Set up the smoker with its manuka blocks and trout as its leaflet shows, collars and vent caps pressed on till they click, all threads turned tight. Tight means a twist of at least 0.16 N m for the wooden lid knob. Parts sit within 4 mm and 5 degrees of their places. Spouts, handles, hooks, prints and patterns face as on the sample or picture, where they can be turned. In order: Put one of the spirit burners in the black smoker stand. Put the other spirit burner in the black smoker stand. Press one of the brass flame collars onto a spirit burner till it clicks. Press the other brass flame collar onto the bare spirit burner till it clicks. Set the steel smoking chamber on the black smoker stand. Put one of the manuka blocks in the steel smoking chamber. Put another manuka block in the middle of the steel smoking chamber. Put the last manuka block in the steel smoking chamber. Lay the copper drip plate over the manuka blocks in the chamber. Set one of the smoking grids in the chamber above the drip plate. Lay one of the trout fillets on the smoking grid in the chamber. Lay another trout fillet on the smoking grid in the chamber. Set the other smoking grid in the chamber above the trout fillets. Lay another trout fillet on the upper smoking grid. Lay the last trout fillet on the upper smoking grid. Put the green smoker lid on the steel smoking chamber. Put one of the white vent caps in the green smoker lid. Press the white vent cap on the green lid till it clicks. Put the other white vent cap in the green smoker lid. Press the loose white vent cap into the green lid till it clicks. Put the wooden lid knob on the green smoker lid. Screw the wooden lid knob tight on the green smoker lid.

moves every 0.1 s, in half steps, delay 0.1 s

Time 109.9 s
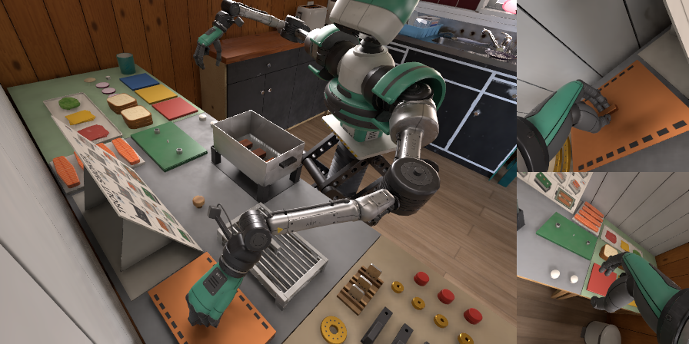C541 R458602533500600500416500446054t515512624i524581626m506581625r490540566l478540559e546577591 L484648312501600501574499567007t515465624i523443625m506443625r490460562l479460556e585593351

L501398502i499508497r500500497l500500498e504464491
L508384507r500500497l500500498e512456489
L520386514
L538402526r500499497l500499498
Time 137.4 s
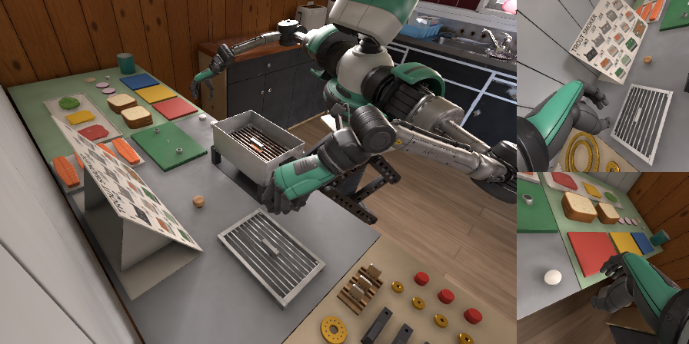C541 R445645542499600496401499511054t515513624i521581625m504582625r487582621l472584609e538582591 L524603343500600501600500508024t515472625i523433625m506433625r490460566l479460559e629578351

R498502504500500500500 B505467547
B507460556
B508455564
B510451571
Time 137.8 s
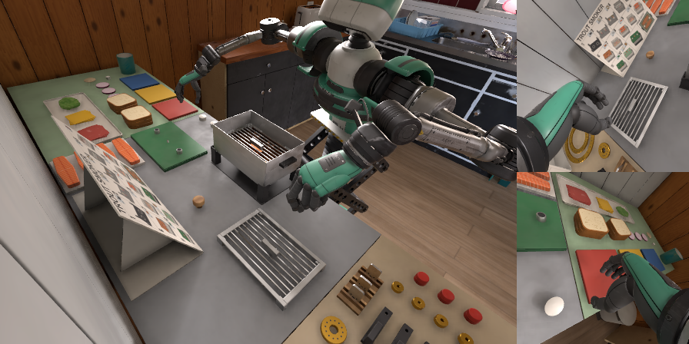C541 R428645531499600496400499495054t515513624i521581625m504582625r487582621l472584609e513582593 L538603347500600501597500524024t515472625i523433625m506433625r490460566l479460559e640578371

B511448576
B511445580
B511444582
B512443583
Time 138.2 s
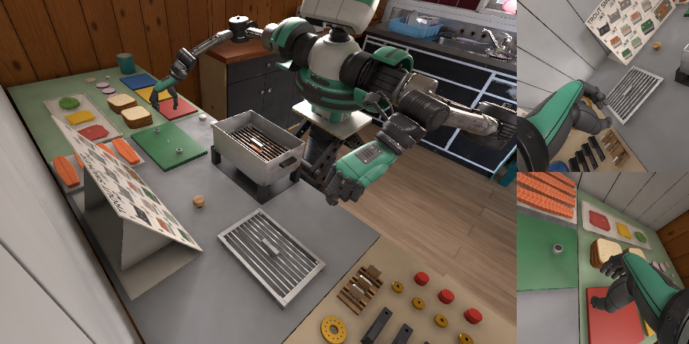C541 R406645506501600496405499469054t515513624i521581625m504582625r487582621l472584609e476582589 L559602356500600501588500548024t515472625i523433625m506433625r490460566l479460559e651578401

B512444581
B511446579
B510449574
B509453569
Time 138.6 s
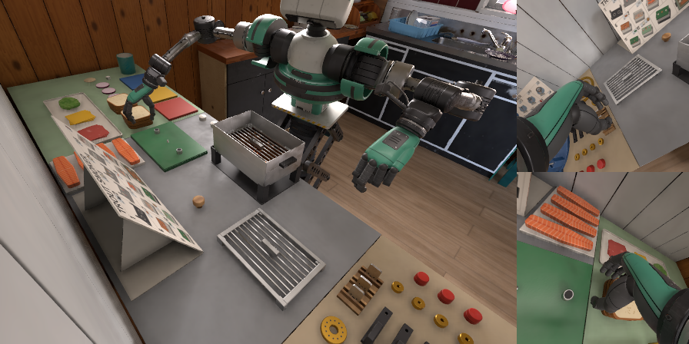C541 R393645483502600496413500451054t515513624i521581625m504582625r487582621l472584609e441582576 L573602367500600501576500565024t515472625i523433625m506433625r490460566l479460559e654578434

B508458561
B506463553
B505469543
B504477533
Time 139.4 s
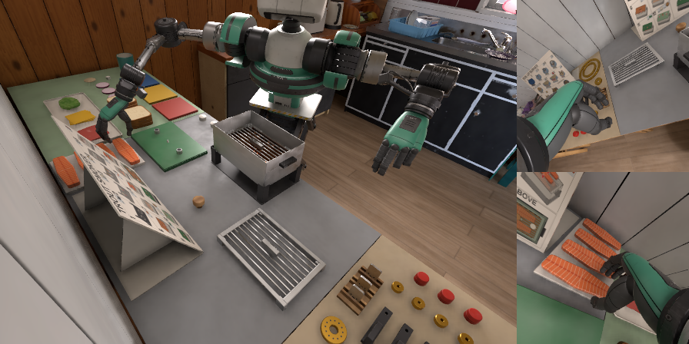C541 R385645457502600497425500434054t515513624i521581625m504582625r487582621l472584609e414582558 L585603380500600501562499579024t515472625i523433625m506433625r490460566l479460559e651578462

hold
hold
hold
hold
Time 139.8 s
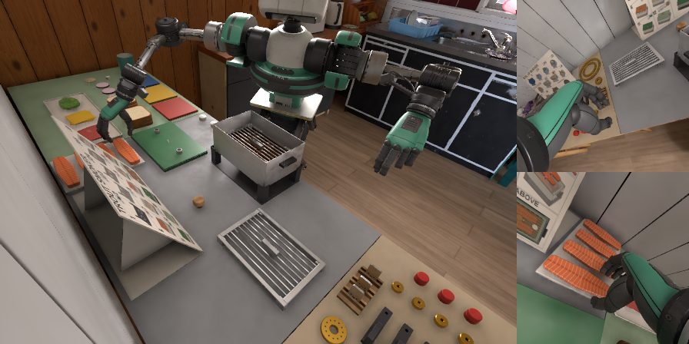C541 R386645457502600497424500434054t515513624i521581625m504582625r487582621l472584609e414582559 L585603380500600501562499579024t515472625i523433625m506433625r490460566l479460559e652578462

L500500500
hold
hold
R499510505
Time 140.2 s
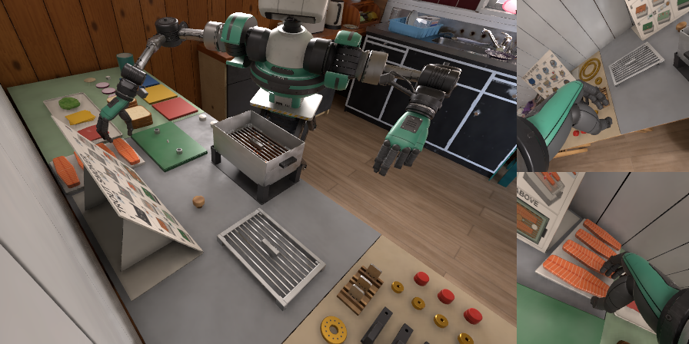C541 R386645457502600497424499435054t515513624i521581625m504582625r487582621l472584609e414582559 L585603380500600501562499579024t515472625i523433625m506433625r490460566l479460559e651578462

R498518508
R500514507
hold
R500500500
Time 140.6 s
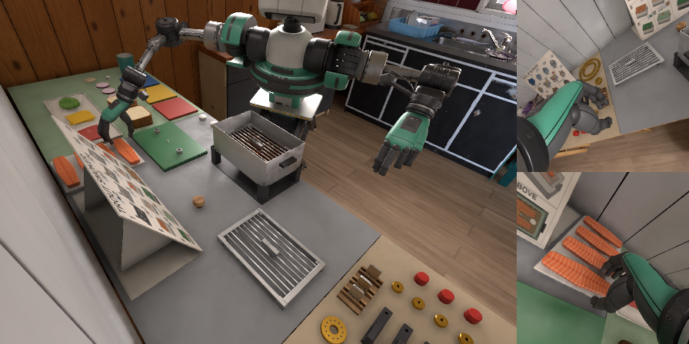C541 R385647458502600497424499435054t515513624i521581625m504582625r487582621l472584609e414582559 L585603380500600501562499579024t515472625i523433625m506433625r490460566l479460559e651578462

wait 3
R497510499501500497500
R493520500500500496500
R496528500
R498526501
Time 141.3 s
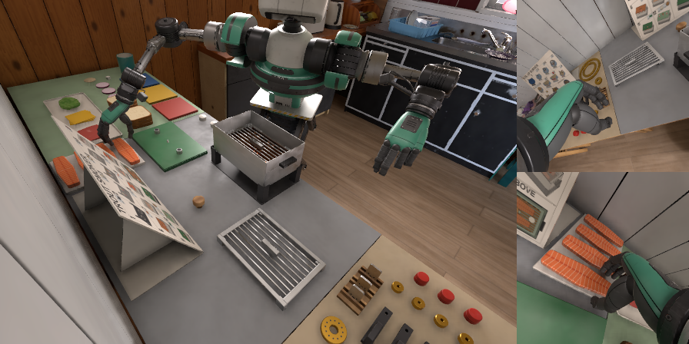C541 R385650458504600497424501435054t515513624i521581625m504582625r487582621l472584609e414583558 L585603380500600501562499579024t515472625i523433625m506433625r490460566l479460559e651578462

R501516502
R504506502
R505504504498502501500
R505506504
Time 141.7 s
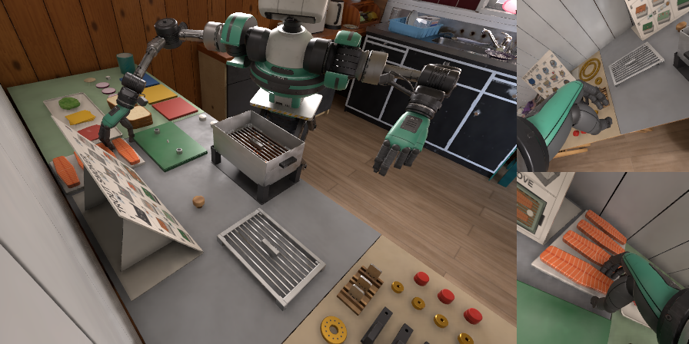C541 R385653458504600497424501435054t515513624i521581625m504582625r487582621l472584609e414583558 L585603380500600501562499579024t515472625i523433625m506433625r490460566l479460559e651578462

R502504503500502500500
Rm500500501
Rm499500501
hold
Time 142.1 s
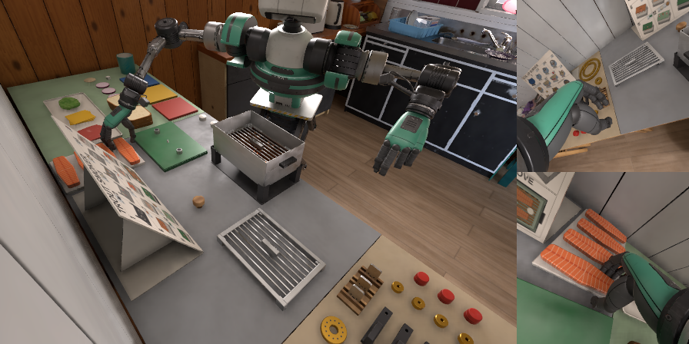C541 R385654459503600496424500435054t515513624i521581625m504581625r487582621l472584609e414583559 L585603380500600501562499579024t515472625i523433625m506433625r490460566l479460559e651578462

Rt500503500i500497500m500497500r500497500l500498500
Rt500505500i500495500m500495500r500495500l500496500
Rm500495500r500495500l500496500
Rt500504500i500495500m500495500r500495500l500496500
Rt500504500i500496500m500495500r500495500l500496500
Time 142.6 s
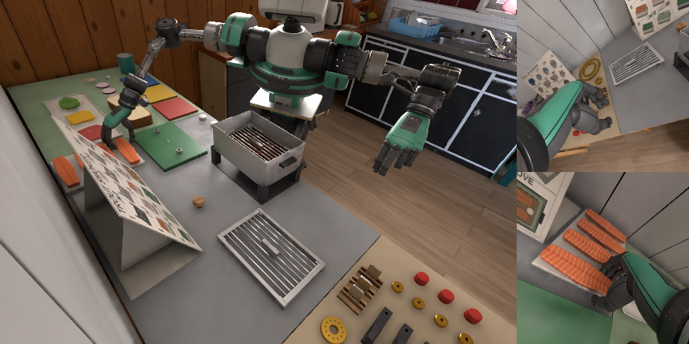C541 R385654459503600496424500435045t515517624i521577625m504577625r487577621l472580609e414583559 L585603380500600501562499579024t515472625i523433625m506433625r490460566l479460559e651578462

Ri500496500m500495500r500495500l500496500
Rt500503500i500496500m500495500r500495500l500496500
Rt500499500i500501500m500495500r500495500l500496500
Rm500498500r500495500l500495500
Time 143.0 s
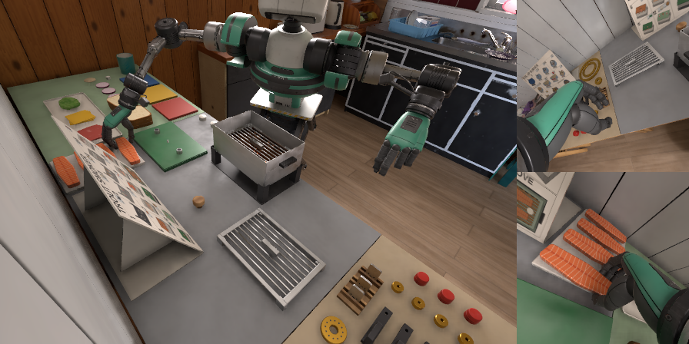C541 R385654459503600496424500435039t515519624i521574625m504572625r487571621l472575609e414583559 L585603380500600501562499579024t515472625i523433625m506433625r490460566l479460559e651578462

Rt500506500i500497500r500498500l500496500
Rt501514498i500493499m500499499
Rt501519497i500491499m500497499r500498500
Rr500497499
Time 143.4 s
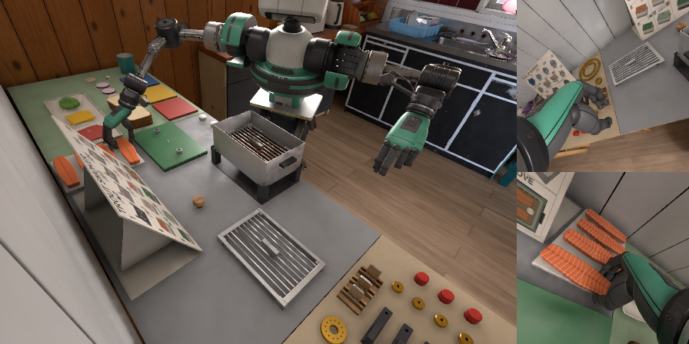C541 R385654459504600496424500435036t516521624i521573625m504571625r487568622l472570609e414583559 L585603380500600501562499579024t515472625i523433625m506433625r490460566l479460559e651578462

Rt500517496i500490498m500494498l500498500
Rr500496499
Rr500497499
Rm501495499
R500496500
R500476500
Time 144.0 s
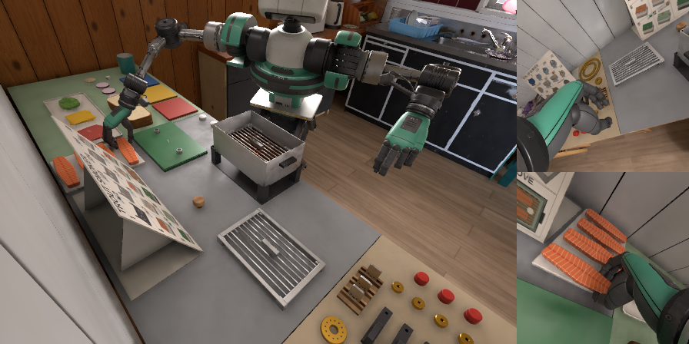C541 R385654459504600496424500435033t516523624i521572625m504570625r487567621l472568609e414583559 L585603380500600501562499579024t515472625i523433625m506433625r490460566l479460559e651578462

R499450498
R499420498
R502400499
R511390498
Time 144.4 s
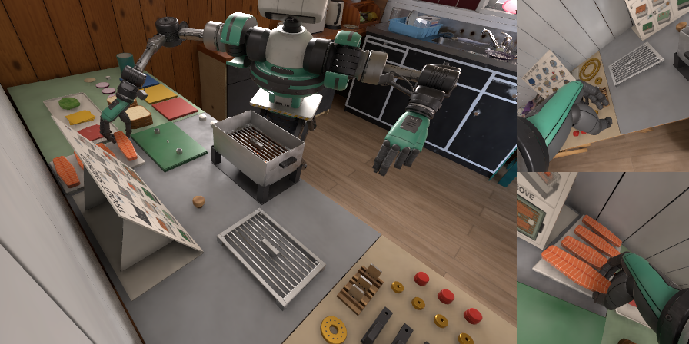C541 R385642459503600496424500436034t516522624i521572625m504570625r487567621l472568609e415581561 L585603380500600501562499579024t515472625i523433625m506433625r490460566l479460559e651578462

R526396497
R551412496
R575432494499498498500
R593452493
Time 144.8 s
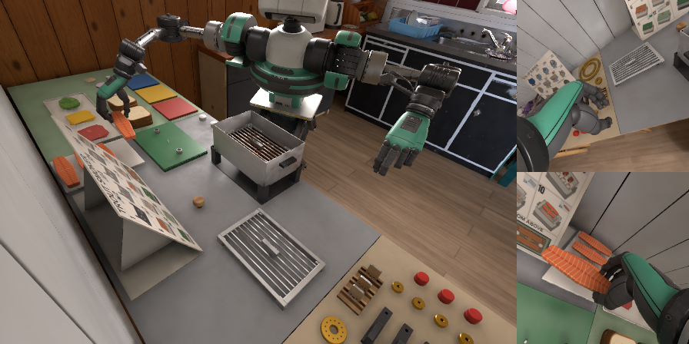C541 R393622458504600496424500435034t516522624i521572625m504570625r487567621l472568609e415579562 L585603380500600501562499579024t515472625i523433625m506433625r490460566l479460559e651578462

R602468492499498498500
R605476490499498498500
R607478489499498498500
R607478489498498497500
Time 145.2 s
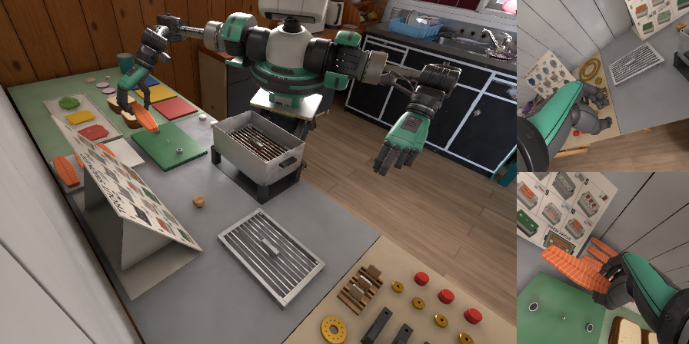C541 R414616456504600495424500434034t516522624i521572625m504570625r487567621l472568609e414580558 L585603380500600501562499579024t515472625i523433625m506433625r490460566l479460559e651578462

R605478490
R605478490499496498500e489502444
R605478490499496498500
R605476490
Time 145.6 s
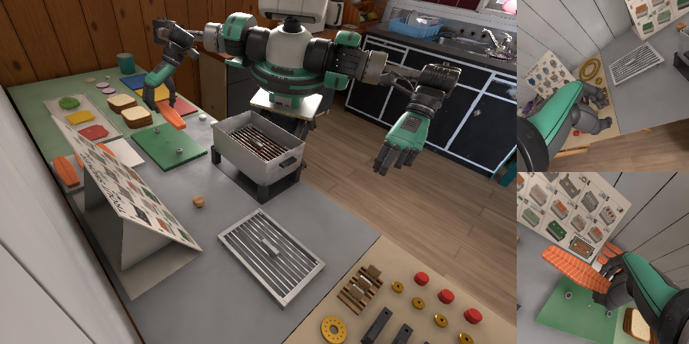C541 R436611454505600494426500433034t516522624i521572625m504570625r487567621l472568609e412581546 L585603380500600501562499579024t515472625i523433625m506433625r490460566l479460559e651578462

R607478489498498497500
R605478490
R605478490499498498500
R605476490499498498500e523472395
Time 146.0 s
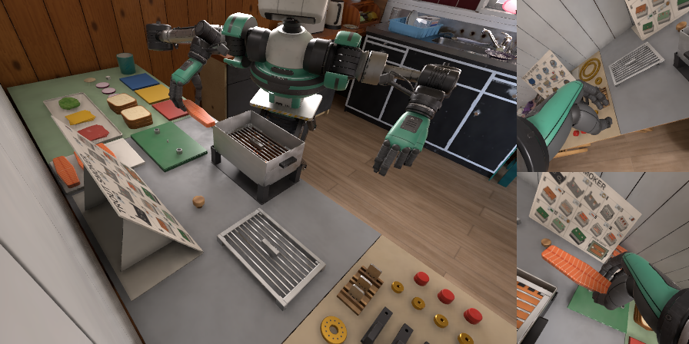C541 R458607452507600493426500432034t516522624i521572625m504570625r487567621l472568609e413581525 L585603380500600501562499579024t515472625i523433625m506433625r490460566l479460559e651578462

R605478490499498498500e530442404
R605476490499498498500e539424411
R606478492499496498500e547420418
R606480492e559410427 Le500502500
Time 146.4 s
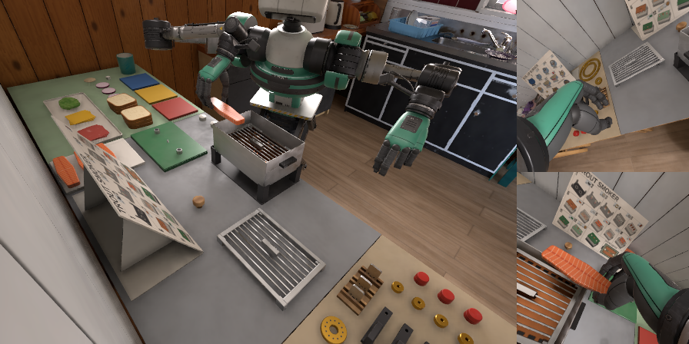C541 R481602450507599492427500431034t516522624i521572625m504570625r487567621l472568609e421567505 L585603380500600501562499579024t515472625i523433625m506433625r490460566l479460559e651578462

R603486491498498497500e573406438
R595512492e572418449
R581542493499498498500e568434458
R551574496497498499500e550476462
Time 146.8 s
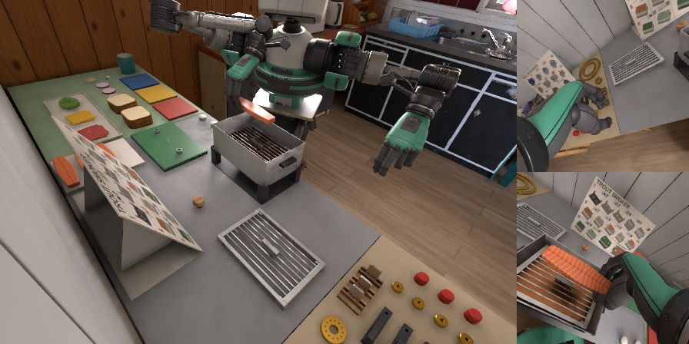C541 R502603448508599492428500430034t516522624i521572625m504570625r487567621l472568609e436550493 L585603380500600501562499579024t515472625i523433625m506433625r490460566l479460559e651578462

R522590499e522518466
R505582501e507530475
R498558501
R499530503
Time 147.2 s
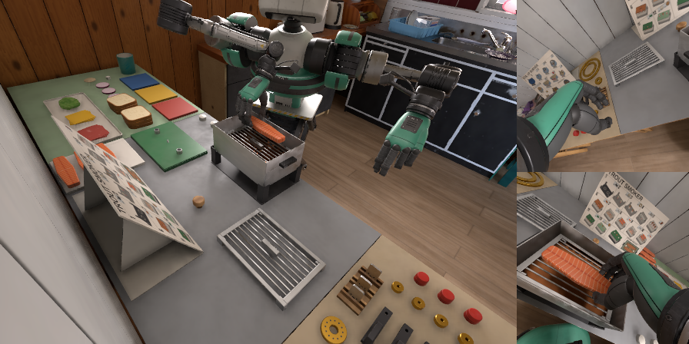C541 R507621448509599491429500430034t516522624i521572625m504570625r487567621l472568609e440553488 L585603380500600501562499579024t515472625i523433625m506433625r490460566l479460559e651578462

R501508502
hold
hold
Rt499516496i499490498m500495499r501498500
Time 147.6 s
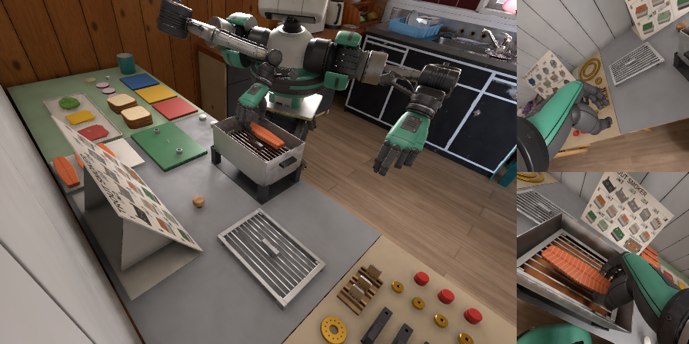C541 R507622448509599490429499430034t516522624i521572625m504570625r487567621l472568609e440554487 L585603380500600501562500579024t515472625i523433625m506433625r490460566l479460559e651578462

hold
hold
R507502508503500501500
R511506515
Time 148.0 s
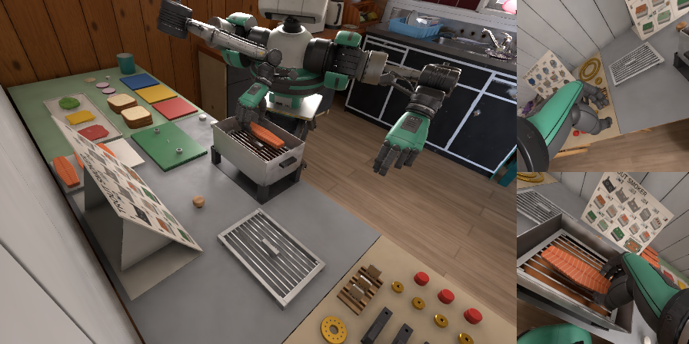C541 R507622448508599491429500430033t515522624i521572625m504570625r488568621l472568609e440554487 L585603380500600501562499579024t515472625i523433625m506433625r490460566l479460559e651578462

R509510511503500501500
R503510505
R500514500
R500516500
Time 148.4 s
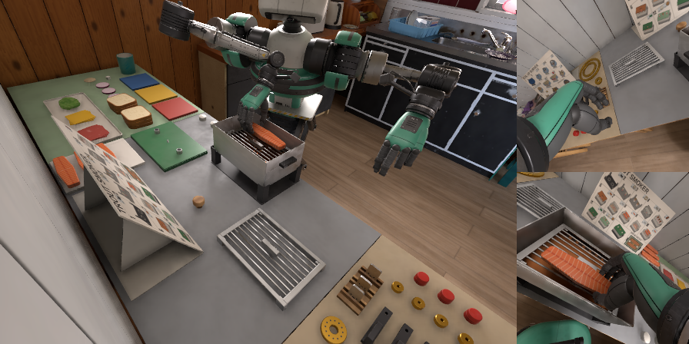C541 R508625450508599493429501430033t515522624i521572625m504570625r488568621l472568609e442555485 L585603380500600501562499579024t515472625i523433625m506433625r490460566l479460559e651578462

R500520500
R501522502
R501514502
hold
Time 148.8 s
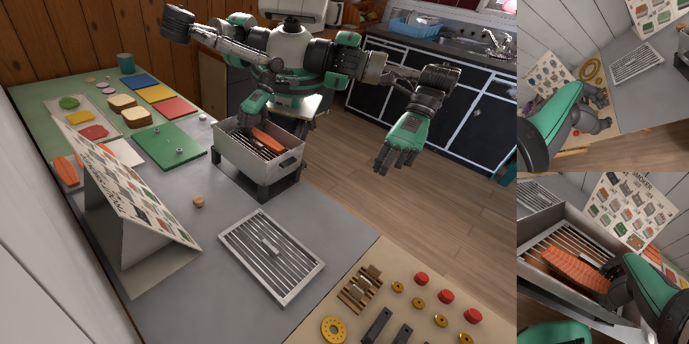C541 R508628450508599493429501430033t515522624i521572625m504570625r488567621l472568609e442557484 L585603380500600501562499579024t515472625i523433625m506433625r490460566l479460559e651578462

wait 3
R500498500501500497500t500508498i500495499m500498499r500499500
R500496500502500496500t501500500i500499500m500499500r500499500
R498494501504500495500t500499500i500501500m500501500r500501500l500501500
R498492501504500495500t500499500i500502500m500502500r500502500l500502500
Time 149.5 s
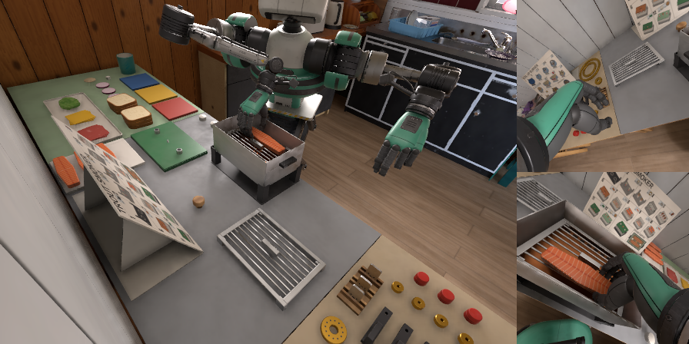C541 R508628450510599495429504430036t516520624i521573625m504570625r488568622l472568609e441557485 L585603380500600501562499579024t515472625i523433625m506433625r490460566l479460559e651578462

R499492498504500495500t499499500i500502500m500503500r500503500l500503500
R499492498504498495500t500498500i500503500m500503500r500503500l500504500
R500484500t500496500i500504500m500505500r500508500l500509500
R500474500t500497500i500503500l500509500
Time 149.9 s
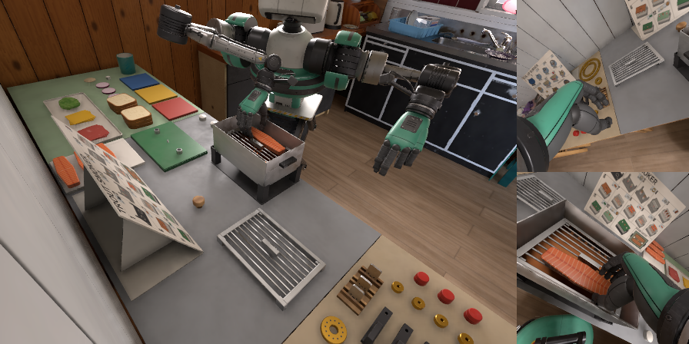C541 R508627450513599497430508429041t515518624i521576625m504574625r488571622l472572609e439557487 L585603380500600501562499579024t515472625i523433625m506433625r490460566l479460559e651578462

R500464500i500501500e497478511
R500458500
R501460502
R498470501
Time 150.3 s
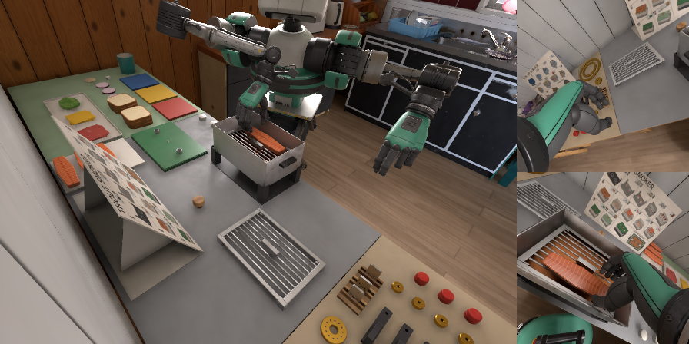C541 R508619450513599497430507429046t515516624i521578625m504577625r488577622l472580609e438553489 L585603380500600501562500579024t515472625i523433625m506433625r490460566l479460559e652577462

R498482501
R500494500
hold
hold
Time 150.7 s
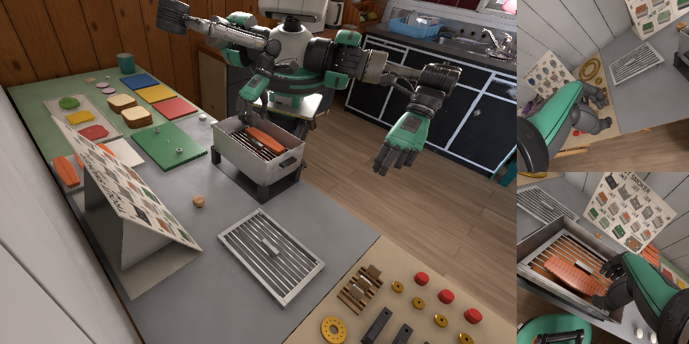C541 R508616450513599497430507429046t515516624i521578625m504577625r488578622l472580609e438553490 L585603380500600501562499579024t515472625i523433625m506433625r490460566l479460559e651577462

hold
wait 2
R498474501t500496500i500504500m500504500r500504500l500504500
R493450500
R462448499500502500500
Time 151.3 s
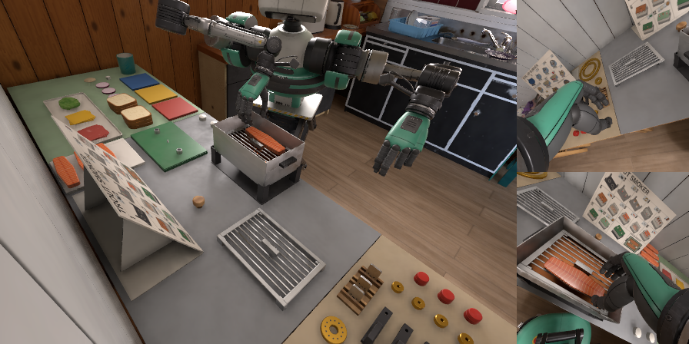C541 R508611450513599497430508429052t515513624i521580625m504580625r488580622l472583609e437551491 L585603380500600501562499579024t515472625i523433625m506433625r490460566l479460559e651577462

R428466500501502502500
R404496502501502502500e434516575
R395520502499502503500
R393530502
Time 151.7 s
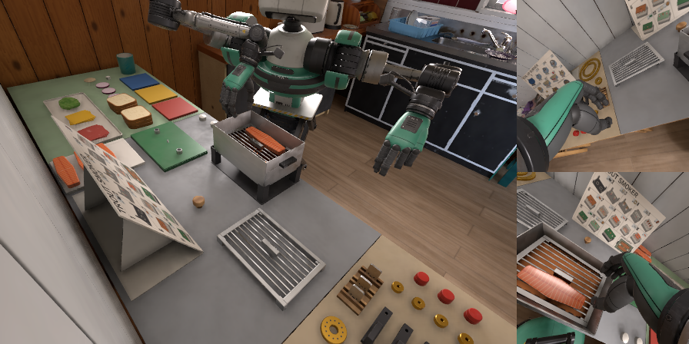C541 R487610450512599497428507430054t515512624i521581625m504581625r488581622l472584609e425554505 L585603380500600501562499579024t515472625i523433625m506433625r490460566l479460559e651578462

R394530501499502503500
R394532501
R394530501499502503500
R394530501499502503500e475534588
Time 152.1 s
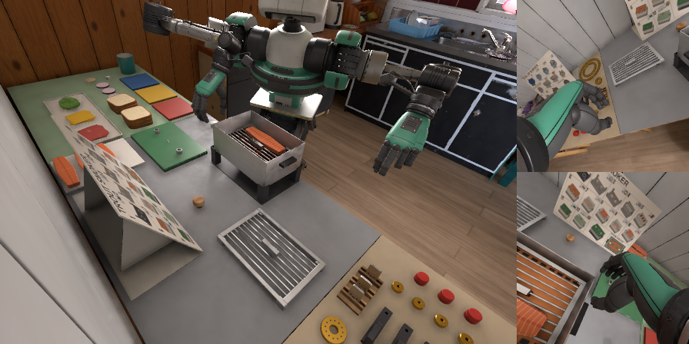C541 R467616450511599497428506431054t515512624i521581625m504581625r488581622l472584609e415565524 L585603380500600501562500579024t515472625i523433625m506433625r490460566l479460559e651578462

R394532501
R396530500499502503500
R394530501499504503500
R394530501
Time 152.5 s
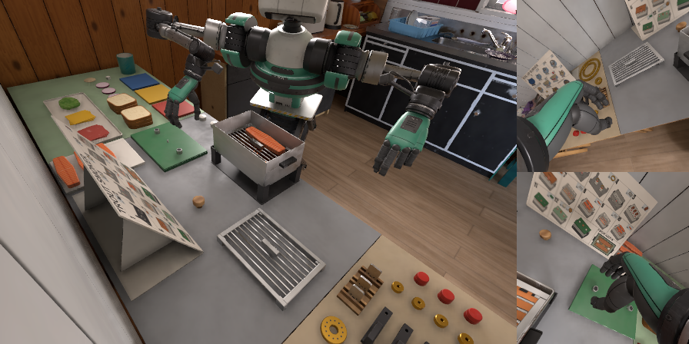C541 R445622450509600497427505432054t515512624i521581625m504581625r488581622l472584609e412572541 L585603380500600501562500579024t515472625i523433625m506433625r490460566l479460559e651578462

R394532501499502503500
R393532499499502503500
R393532499499502503500
R394532501499502503500
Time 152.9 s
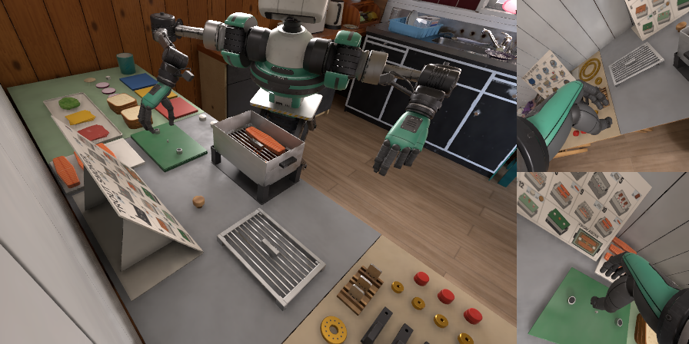C541 R419630450508600497426504433054t515512624i521581625m504581625r488581622l472584609e412577551 L585603380500600501562500579024t515472625i523433625m506433625r490460566l479460559e651578462

R394530501499504503500
R393530499499504503500
R395530498499502503500
R396530500499502503500
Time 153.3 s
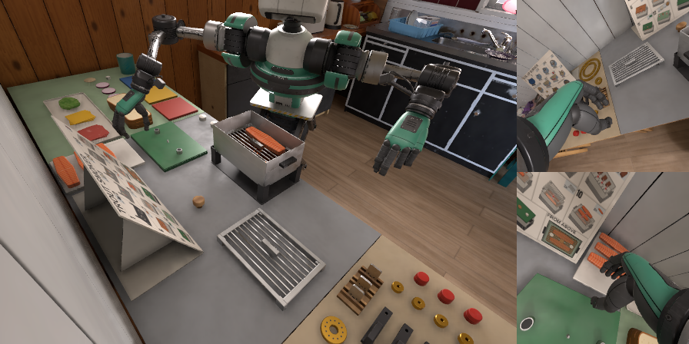C541 R400636450507600497425503434054t515512624i521581625m504581625r488581622l472584609e413579553 L585603380500600501562500579024t515472625i523433625m506433625r490460566l479460559e651578462

R396530500499502503500
R395530498499502503500e495492482
R401530499499502503500e497494474
R427532498
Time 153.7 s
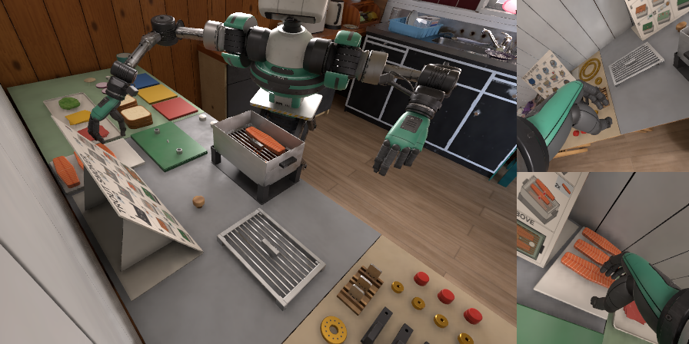C541 R378642450505600497424502435054t515512624i521581625m504581625r488581622l472584609e412578550 L585603380500600501562500579024t515472625i523433625m506433625r490460566l479460559e651578462

R462538499499502503500
R487522498
R499506498
hold
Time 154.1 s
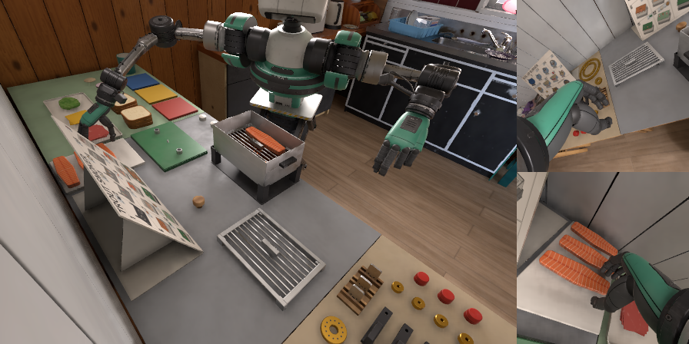C541 R372647450504600496423501436054t515512624i521581625m504581625r488581622l472584609e412579547 L585603380500600501562499579024t515472625i523433625m506433625r490460566l479460559e651578462

hold
hold
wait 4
R502500499
hold
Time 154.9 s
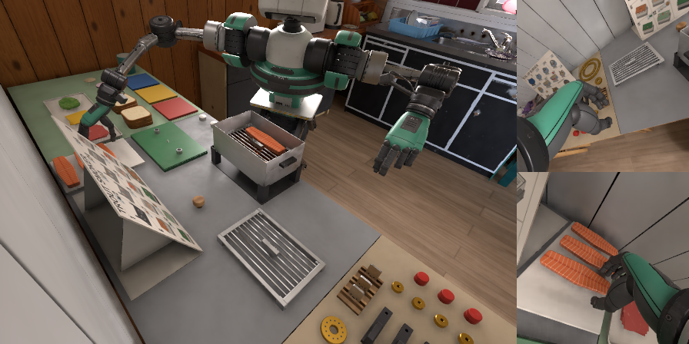C541 R373647449504600496423501436054t515512624i521581625m504581625r488581622l472584609e412579547 L585603380500600501562499579024t515472625i523433625m506433625r490460566l479460559e651578462

hold
hold
R498506497500496500500
R496514493500494500500
R497518495
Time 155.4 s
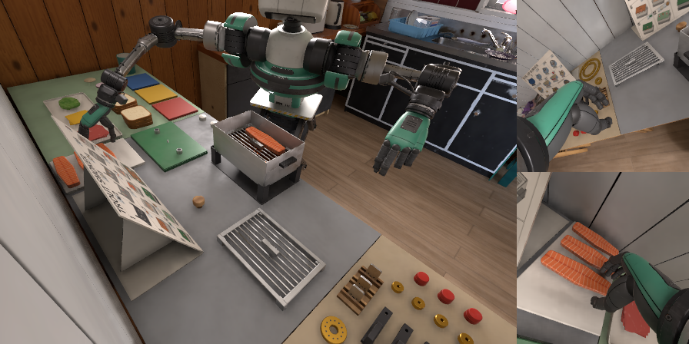C541 R373649449504600496425501434054t515512624i521581625m504581625r488581622l472584609e412579546 L585603380500600501562500579024t515472625i523433625m506433625r490460566l479460559e651578462

R499518498
R500518500
R501516502
R504510502
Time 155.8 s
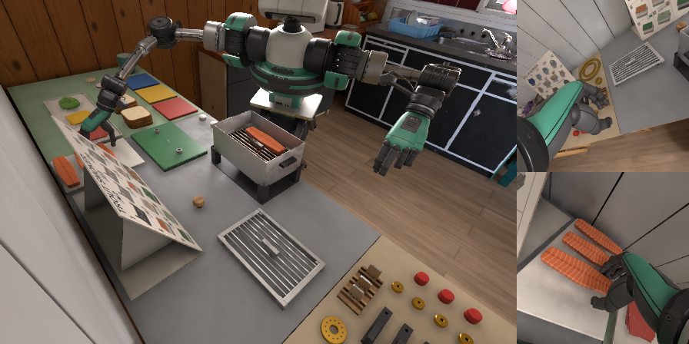C541 R372653448504600496425501434054t515512624i521582625m504581625r488581622l472584609e412580545 L585603380500600501562499579024t515472625i523433625m506433625r490460566l479460559e651578462

R504506502500502500500
R504504502500504500500
R504506502500504500500
hold
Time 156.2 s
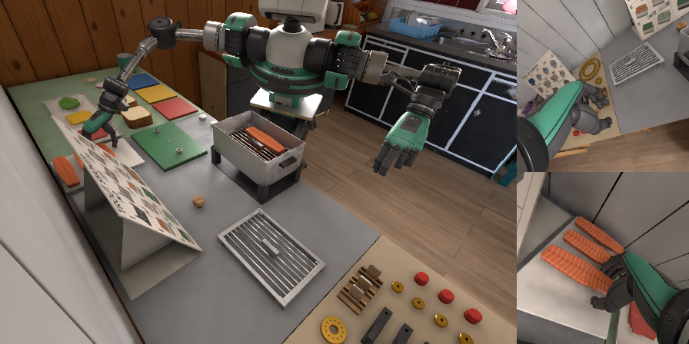C541 R373654449504600496424500436054t515512624i521582625m504581625r488581622l472584609e412580545 L585603380500600501562499579024t515472625i523433625m506433625r490460566l479460559e651578462

hold
Rt500504500i500497500m500497500r500497500l501498500
Rt500506500i500495500m500495500r500495500l501496500
Rt500506500i500495500r500495500l500496500
Rt500504500i500495500m500495500r500495500l500496500
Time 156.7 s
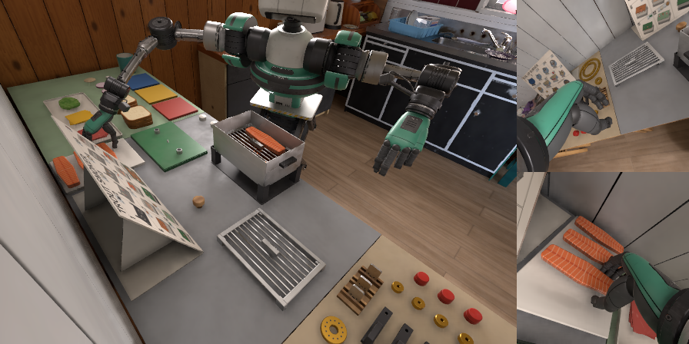C541 R373654449504600496423500436047t515516624i521579625m504578625r488578622l473581609e412580545 L585603380500600501562499579024t515472625i523433625m506433625r490460566l479460559e651578462

Rt500504500i500495500m500496500r500495500l500496500
Ri500495500m500496500r500495500l500496500
Rt500504500i500499500m500496500r500495500l500496500
Rt500499500i500501500m500496501r500495500l500496500
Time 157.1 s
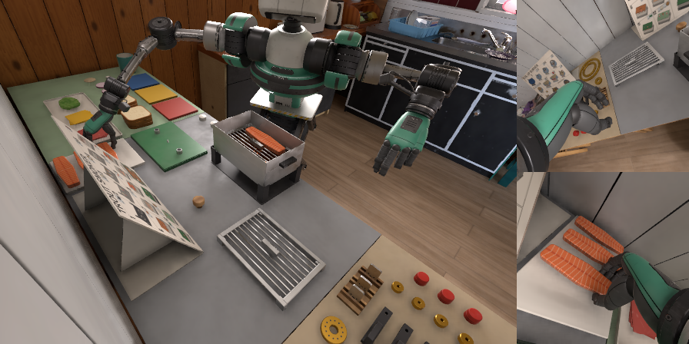C541 R373654449504600496423500436040t515519625i521574626m504574625r488572622l472576609e412580545 L585603380500600501562499579024t515472625i523433625m506433625r490460566l479460559e651578462

Rm500496501r500495500l500496500
Rt500503499i500498499m500501500r500499500l500496500
Rt501511498i500494499m500499499r500499500
Rt501518497i500491499m500498499
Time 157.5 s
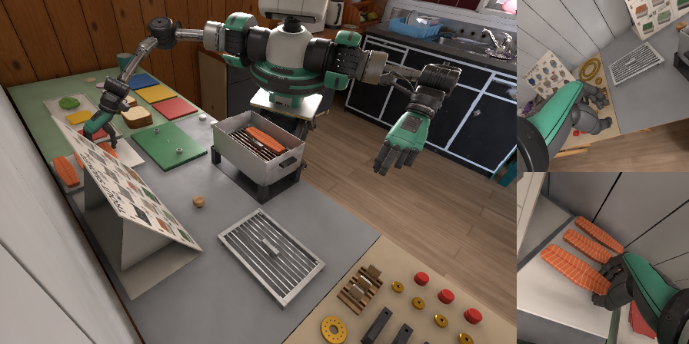C541 R373654449504600496423500436039t515519624i521574625m504572625r488569622l472571609e412580545 L585603380500600501562499579024t515472625i523433625m506433625r490460566l479460559e651578462

Rt501518496i500491499m500496499r500498499
Rr500496499
Ri500490498m500495499l500499500
hold
